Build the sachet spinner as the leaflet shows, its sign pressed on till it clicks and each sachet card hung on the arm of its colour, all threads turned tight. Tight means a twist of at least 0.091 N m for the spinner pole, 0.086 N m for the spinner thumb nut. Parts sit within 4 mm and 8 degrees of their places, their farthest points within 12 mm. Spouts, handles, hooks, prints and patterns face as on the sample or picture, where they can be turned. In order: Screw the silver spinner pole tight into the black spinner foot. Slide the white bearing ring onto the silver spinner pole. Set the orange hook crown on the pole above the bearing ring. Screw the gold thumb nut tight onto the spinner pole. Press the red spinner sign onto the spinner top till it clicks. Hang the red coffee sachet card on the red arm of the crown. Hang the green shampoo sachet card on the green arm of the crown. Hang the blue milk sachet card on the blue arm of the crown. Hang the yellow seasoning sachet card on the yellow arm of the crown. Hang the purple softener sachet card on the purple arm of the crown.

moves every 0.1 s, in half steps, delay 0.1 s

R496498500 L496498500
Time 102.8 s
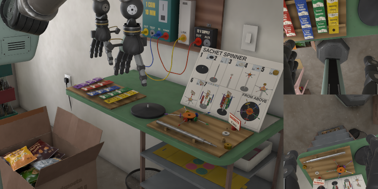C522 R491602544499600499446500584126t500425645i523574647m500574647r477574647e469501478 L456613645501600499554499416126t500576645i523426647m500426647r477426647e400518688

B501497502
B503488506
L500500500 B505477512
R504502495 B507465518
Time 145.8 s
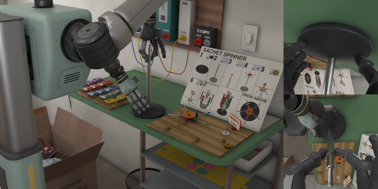C522 R508608623500600500565500576013t500483645i523578645m500514646r477578645e521521551 L503662624561579493499510599095t500557645i523445646m500445647r477445647e399576665

R501500497500452500500 Lt500499501
R502500499500422500500t500499500m500501500
R502500499499398498500t500498500r500499500e481476500
R499500498499388498500t500497500m500502500
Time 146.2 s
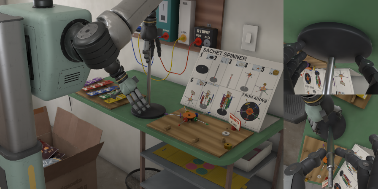C522 R508608623500600500515500599016t500482645i523578645m500516646r477578645e519517551 L503662624561579493499510599095t500558645i523445646m500445647r477445647e399576665

R499498498500386500500
R501498497500386500500i500505498r500505498e477476497
R502500499500386500500i500513493m500502500r500513493
R501500497500386500500t500499500i500514492r500514492
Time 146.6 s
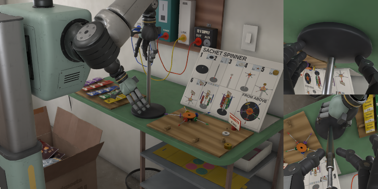C522 R508608623500600500435500576020t500479645i523583643m500518646r477582643e514512550 L503662624561579493499510599095t500557645i523445646m500445647r477445647e399576665

R501498497500388500500i500513492r500513492e473474498
R501500497500388500500i500512491r500512491
R501500497499388498500i500510492r500510493
R503500498499386498500i500507494r500508494e468478501
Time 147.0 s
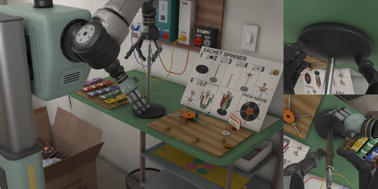C522 R508608623500600500400500500022t500479645i523598633m500519646r477598633e508507549 L503662624561579493499510599095t500557645i523445646m500445647r477445647e399576665

R502500496500384500500i500504497
R501498497500386500500e493494500
R502498499500388500500i500501499e501502502
R503500498500388500500e499502503
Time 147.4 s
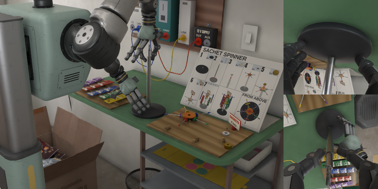C522 R508608623500600500435500424022t500479645i523602630m500519646r477603629e505504549 L503662624561579493499510599095t500557645i523445646m500445647r477445647e399576665

R502500496499386498500e499502503
R501500497499386498500e499502503
R502500499500386500500e499502503
R502500499500386500500e499502503
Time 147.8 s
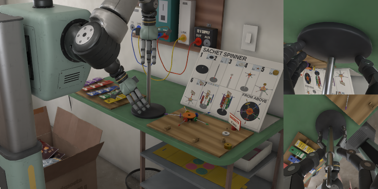C522 R508608623500600500515500401022t500479645i523602629m500519646r477603629e504504549 L503662624561579493499510599095t500557645i523445646m500445647r477445647e399576665

R503500498500386500500e500502504
R502500499499386498500e502504503
R502500499499384498500e500504504
R502500499500386500500e499502503
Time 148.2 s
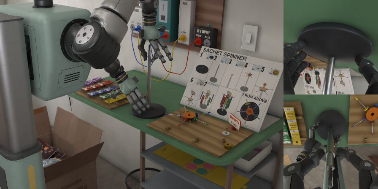C522 R508608623500600500586500448022t500479645i523602629m500519646r477603629e504504549 L503662624561579493499510599095t500557645i523445646m500445647r477445647e399576665

R502498499500388500500e499502503
R502498499500386500500e498502504
R502498499499388498500
R502500499499412498500
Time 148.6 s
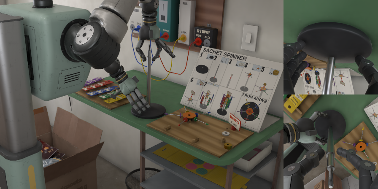C522 R509608623500600500595500530022t500479645i523602629m500519646r477603629e503503549 L503662624561579493499510599095t500557645i523445646m500445647r477445647e399576665

R499500498500436500500
R501500497500466500500
R502498496500488500500
hold
